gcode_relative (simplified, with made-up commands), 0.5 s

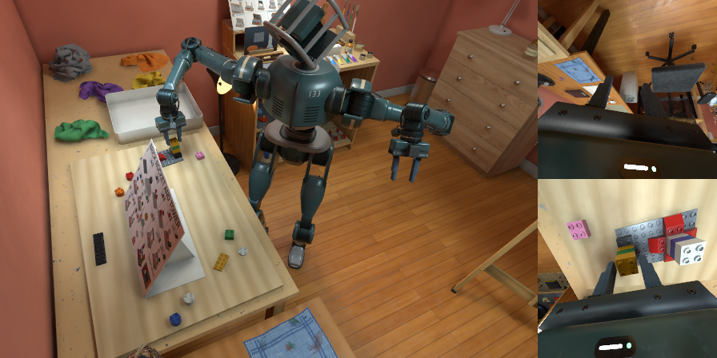R 208 -480 94, 0 1 -100, 77 -64 0, 41. L 305 413 283, 46 11 -88, -25 97 0, 50. Base. Camera 1207 170 1037, -69 -15 -71, -29 95 7

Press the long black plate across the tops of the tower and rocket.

T1 G91 G1 X8.1 Y-6.0 Z30.5 A0.8 B-0.6 C-1.5 S49.6
